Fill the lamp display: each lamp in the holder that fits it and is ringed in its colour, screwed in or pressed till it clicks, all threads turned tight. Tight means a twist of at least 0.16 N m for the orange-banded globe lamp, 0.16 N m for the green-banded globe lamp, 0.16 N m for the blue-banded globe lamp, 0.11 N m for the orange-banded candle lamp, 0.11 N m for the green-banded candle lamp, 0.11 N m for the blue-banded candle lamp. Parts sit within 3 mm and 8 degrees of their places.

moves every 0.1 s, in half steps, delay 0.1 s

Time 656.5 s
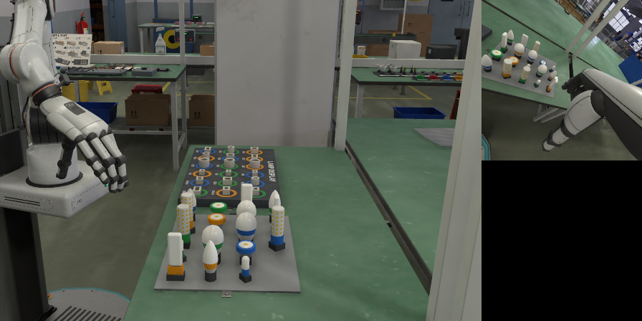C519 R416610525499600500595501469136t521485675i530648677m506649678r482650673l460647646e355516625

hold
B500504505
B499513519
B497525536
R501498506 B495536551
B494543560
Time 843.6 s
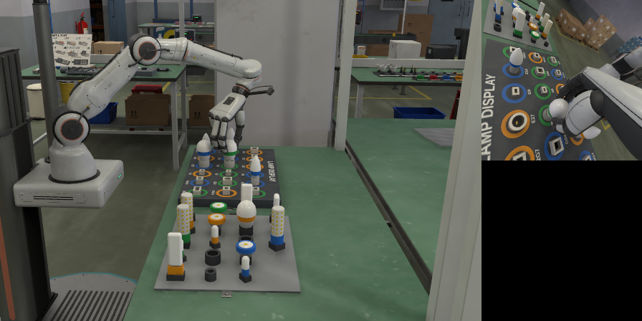C519 R491645700499600499436499423047t521531676i533600678m508599678r486561580l469560572e418555686

hold
R500498498500498500500t502508499i500495499m500496499
R499498496500496500500t500502500i500499500m500499500
R499498496500494500500t500499500i500501500m500501500
R500498498500492500500t500499500i500502500m500502500
R498498498500486500500t500498500i500502500m500502500
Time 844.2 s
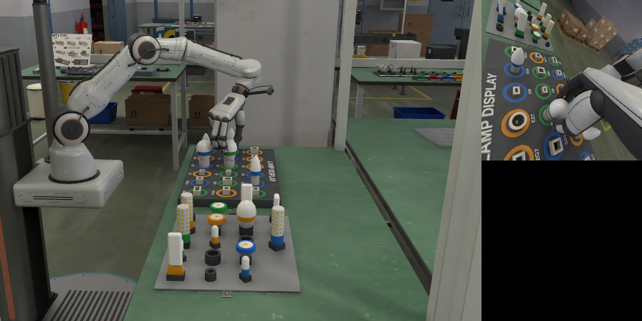C519 R491644700499600499438499422050t521530677i534601678m508600678r486561580l469560572e417555686

R498498498500480498500t500498500i500503500m500502500
R498498498500468498500t500496500i500503500m500503500
R498498498500452500500t500498500m500505500r500499502l500499502
R498496498500430500500l501497504
R498496498500412500500i500501500m501502500r500497508l501497508
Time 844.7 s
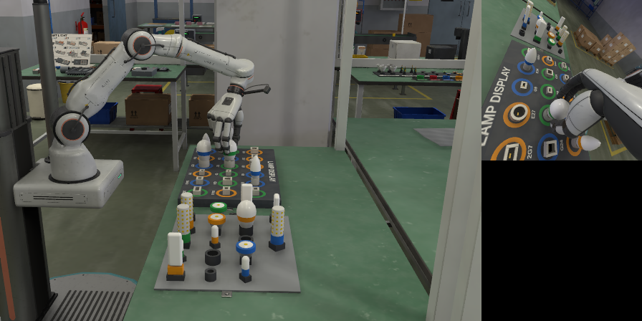C519 R491645700499600499461499408058t521526676i534605678m508605678r486560580l469559573e412550686

R498496498500402498500r500498506l500499505
R498496498500400498500l500499503
R496496499500398498500r500500503l501500502
R498496498500398498500l501500502
R498496498502402498500r500500503l501500502
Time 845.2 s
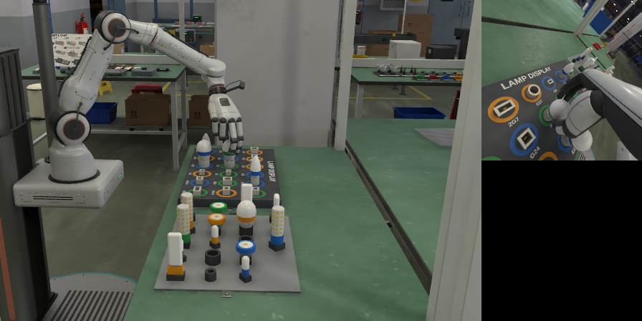C519 R492645700499600499547499412059t521526676i534606678m509607678r486558588l469556580e392535679

R498496498502406498500r500500503l500500502
R496496499502414498500r500500503l500500502
R498496498502428498500r500500503l501500502
R499496496502438498500
R499496496502448500500
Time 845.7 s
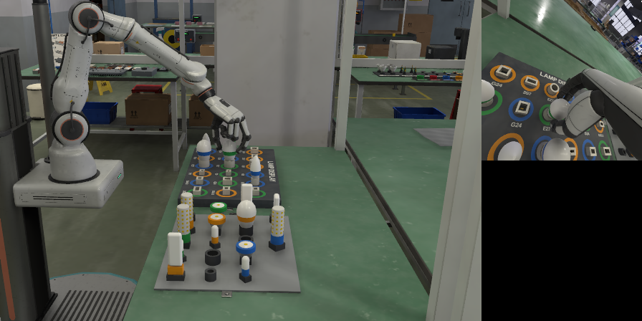C519 R491645700499600498598500482059t521526676i534606678m509607678r486558593l470556584e375528665

R499496496504456499500
R499498496504462497500
R499498496502468498500
R500498498502472500500
R502496498502474500500
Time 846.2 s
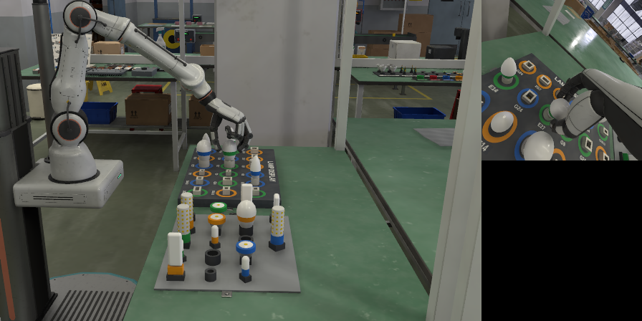C519 R491645700500600498599500517059t521526676i534606678m509607678r486558594l470556584e374528663

R500498498502474500500
R500498498502472500500
R500500498500470500500
R500498498500468500500
R498498498502464502500
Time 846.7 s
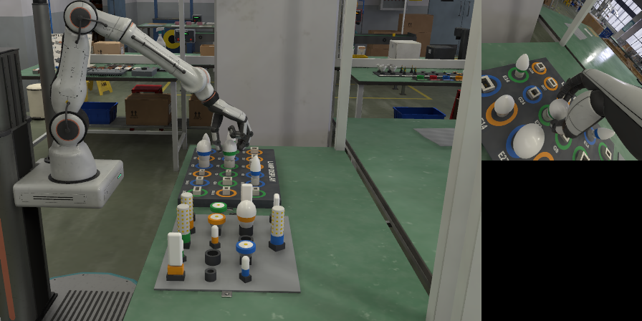C519 R491645700500600498591500542059t521526676i534606678m509607678r486558594l470556584e376528662

R500498498502460502500
R500498500502454500500
R498498500502444500500
R498498498502434502500
R500500498500426502500
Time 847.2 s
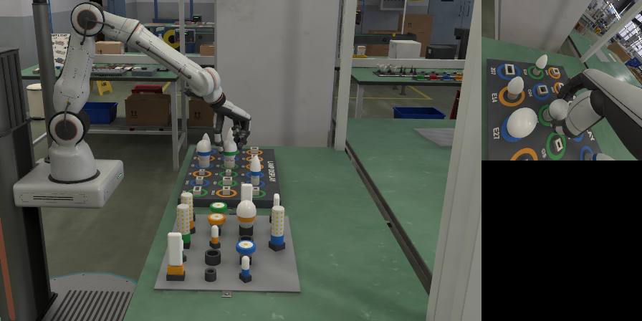C519 R491645700501600499566500575059t521526676i534606678m509607678r486558594l470556584e383530661

R500500498500414502500
R498500498500404502500
R498500498501400504500
R497500496501402504500
R497502496499416504500
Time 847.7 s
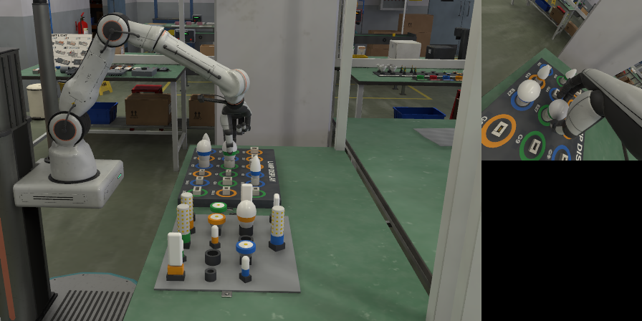C519 R491644700502600500480500598059t521526676i534606678m509607678r486558594l470556584e408542662

R498502498499434504500
R498500498499462504500
hold
hold
R498500498498500502500
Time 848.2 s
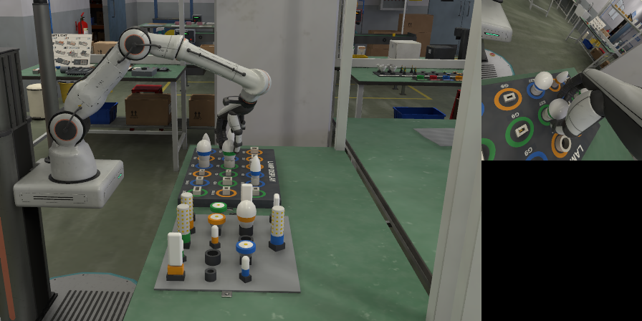C519 R491645700500600501443500582059t521526676i534606678m509607678r486558594l470556584e416548665

hold
hold
R498498498500504500500t500502500i500498500m500497500
R498498498500508500500t500505500i500495500m500494500
R497496496500510500500i500495500
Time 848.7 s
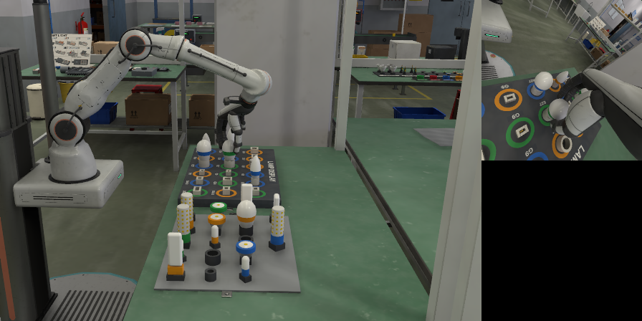C519 R491645700499600500443500582058t521526676i534606678m509606678r486558594l470556584e417548665

R498496498500510500500t500504500i500495500m500494500
R498498498500510498500t501499500i500495500m500494500
R498498498500514498500t501501500i500499500m500499500
R498498498500522500500t501510498i499497499m500497498r500500498l500500499
R499498496500534500500t502519497i499493499m500493497r500500496l500500496
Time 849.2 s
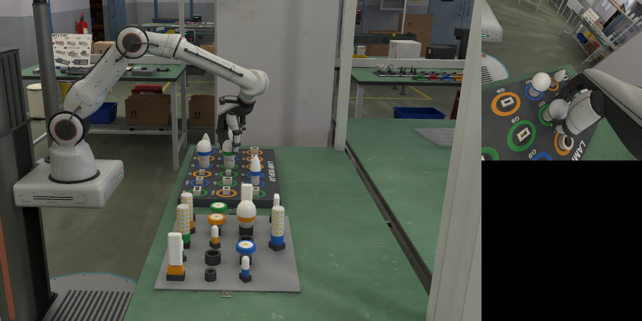C519 R491645700500600500452500588050t521528677i534600678m509599679r486558594l470556584e414546664

R498498498500560498500t502524495i499490498m499490496r500500496l501500496
R498498498500586498500r500500496l501501496
R498498498502598498500t502523495i499488497m499488496r500500496l501501496
R498498498501600496500m500489497r500500496
R498498498499594496500r500501496l500501497
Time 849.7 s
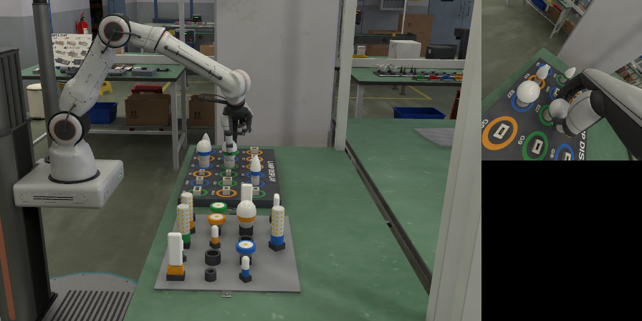C519 R491645700498600499512501599046t520531676i534599678m509598677r486557588l470557579e400536661

R498498498499584496500r500501496l500501497
R496498499499570496500
R496498499499562496500r499501496l500501497
R498498498498550498500
R498498498498542498500
